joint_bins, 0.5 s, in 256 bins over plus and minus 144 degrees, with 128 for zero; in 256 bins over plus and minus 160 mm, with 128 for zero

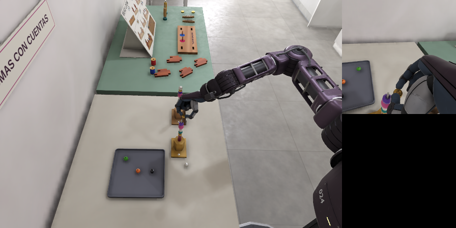R joints 99 80 -103 116 -119 50 -93, 506 -299 186, 21 44 -87, 87 -50 -4, 4, tips 15 26 91, 16 48 92, 5 37 56, -8 35 50, -18 34 46. Torso joints 694. Base. Camera 481 272 832, 8 -66 -74, -99 -15 3

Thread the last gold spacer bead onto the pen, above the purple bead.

128 127 128 128 127 129 130 1 128 128 128 128 128 128 128 128 128 128 128 128 128 128 128 128 128 128 128
